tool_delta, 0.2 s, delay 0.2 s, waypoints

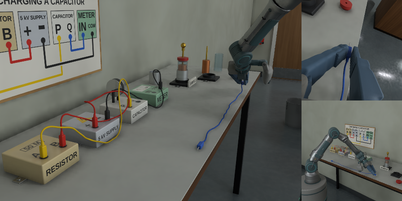R 441 338 1363, 33 64 69, 92 -5 -39, 10. Base. Camera 1237, 0 31 95, 100 -1 0

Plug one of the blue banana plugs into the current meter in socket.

R510486460498491513490 B500500500
